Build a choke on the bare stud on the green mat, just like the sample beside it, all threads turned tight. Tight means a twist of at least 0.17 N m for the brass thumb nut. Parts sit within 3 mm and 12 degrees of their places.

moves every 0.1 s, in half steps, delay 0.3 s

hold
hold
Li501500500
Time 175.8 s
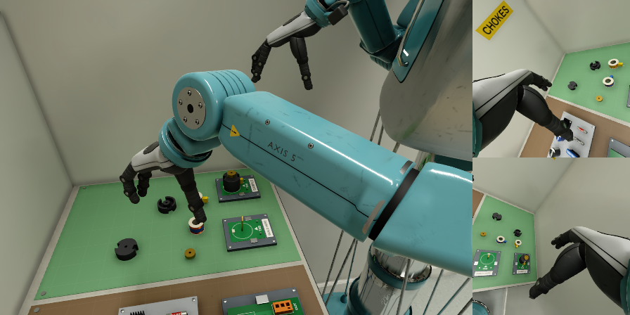C535 R524557406500600500411500545096t515488623i521606624m504606625e595549431 L472581338500600500590500455096t515512623i523394624m506394625e548537278

Li502500500m501500500
Li502500500m502500500
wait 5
Re494498511
Re487492528
Re481488536
hold
hold
hold
B499501498
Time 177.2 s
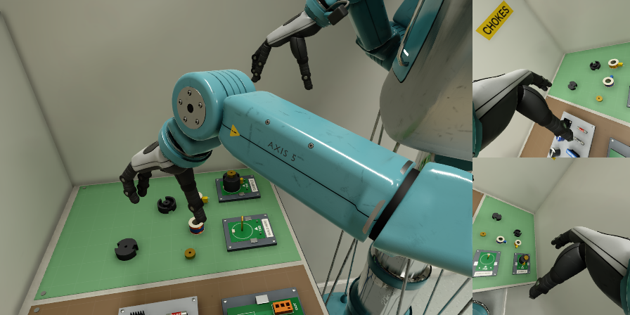C535 R524557406500600500411500545096t515488623i521606624m504606625e593548436 L472581338500600500590500455096t515512623i523394624m506394625e548537278

B496503490
B492507477
B487512463
B482516450
B478519440
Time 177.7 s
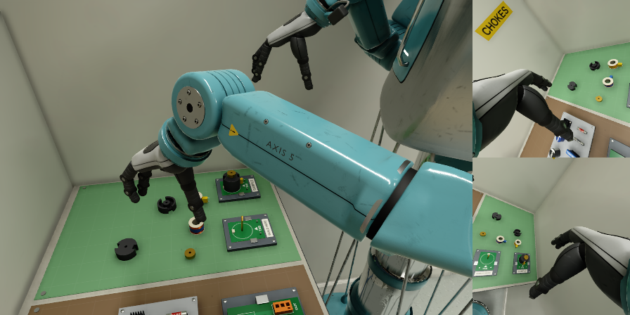C535 R525557406500600500411500546096t515488623i521606624m504606625e594548435 L472581338500600500589500454096t515512623i523394624m506394625e547537278

B476522433
B475524429
B475524427
B476523429
B477522434
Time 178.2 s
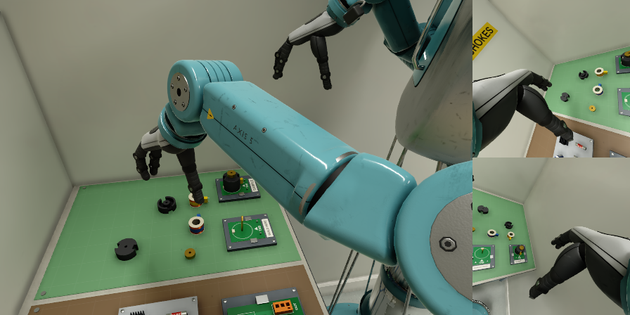C535 R537557408500600500422500562096t515488623i521606624m504606625e610548424 L472581352500600500579500438096t515512623i523394624m506394625e534537278

B480519443
B483515453
B488511465
B493506479
hold
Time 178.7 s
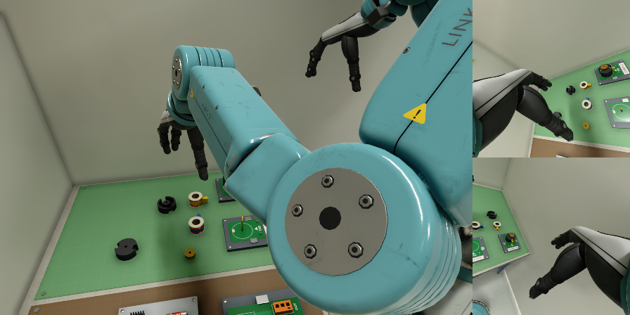C535 R554557407500600500441500581096t515488623i521606624m504606625e630548401 L476581370500600500559500419096t515512623i523394624m506394625e515537283

hold
hold
hold
hold
L492504507500494500500t500497501i500507501m500504500
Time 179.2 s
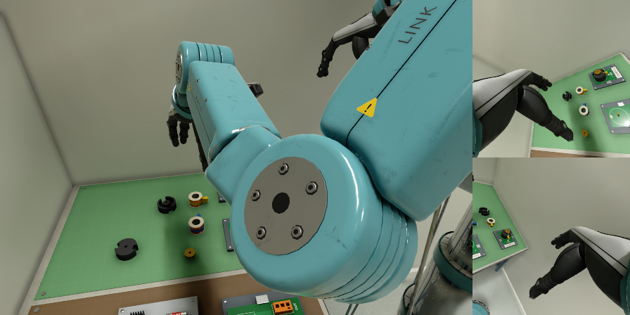C535 R557557407500600500446500584096t515488623i521606624m504606625e632548398 L478581374500600500554500416096t515512623i523394624m506394625e513537285

L484510518500484500500t500491501i500512501m500509500
L468520536500468500500t500489501i501513501m500512500
L454528551500456500500t500488500i501505500m500512500
L443536562500444500500t500496500i500503500m500505500
L437540570500438500500i499500500
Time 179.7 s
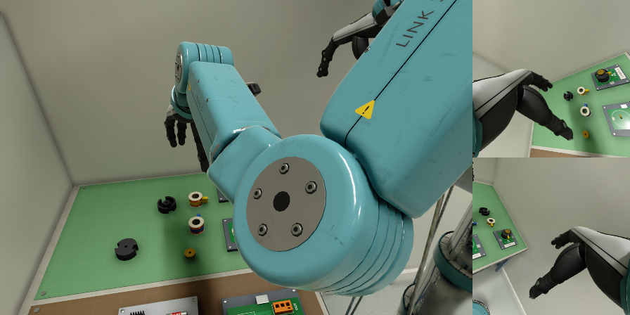C535 R557557407500600500446500584096t515488623i521606624m504606625e632548398 L476582376500600500559500419094t515509624i523402625m506398625e513538287

L438540573499436502500t500492501i500505500m500504500
L438538569500438503500t500497500i500501500m500502500
L447532560500446503500t500492500i500503500m500504500
L458526549500458503500t500502499i500499500m500499500
L472518534500470503500
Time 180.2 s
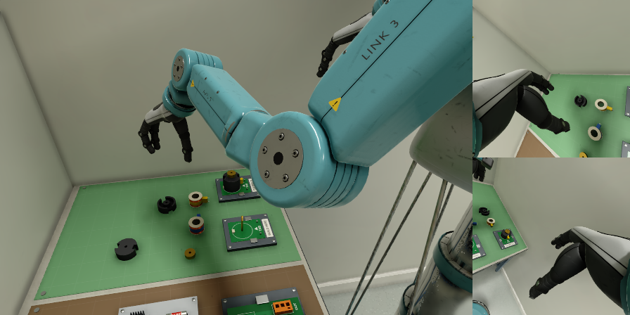C535 R557557407500600500446500584096t515488623i521606624m504606625e632548398 L461592392501600500590499457074t515498625i523409626m506408625e518545316

L483510520502482501500
L491504508500492500500
hold
hold
hold
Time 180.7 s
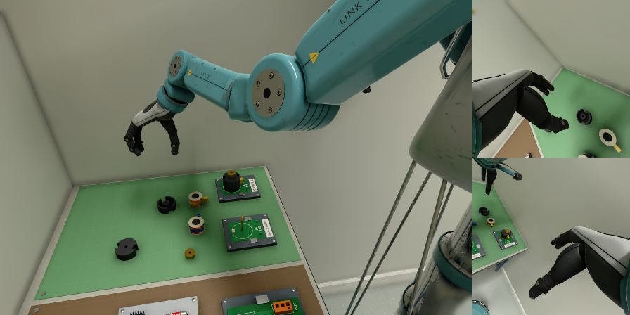C535 R557557407500600500446500584096t515488623i521606624m504606625e632548398 L452598403500600500599500490071t515496624i524410626m506410625e517537340

L500502500
R500508500e501502518 L500508500e502508501
R500522500e501512526 L500520500e505524504
R500536500e500530517 L500536500e508540503
R500546500e501542506 L499548502e508546506
R500556500e506548499 L500558500e507546508
